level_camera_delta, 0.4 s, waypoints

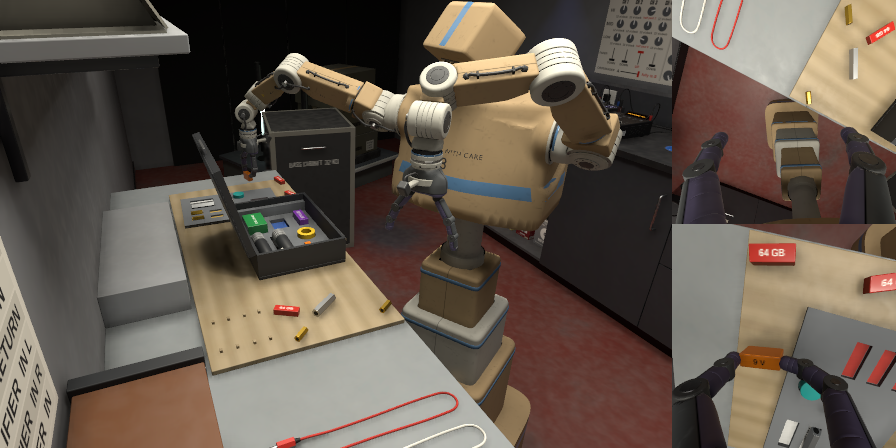R -312 612 1631, -3 100 7, 53 8 -84, 43, tips 0 -58 146, 0 2 141. L 170 457 873, 0 100 0, -79 0 61, 126, tips 0 75 146, 0 -74 147. Base. Camera 686, 0 45 90, 100 1 0

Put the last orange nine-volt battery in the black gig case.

R529482445499457497485t500508501i500490495 L500500500500500500500 B500500500
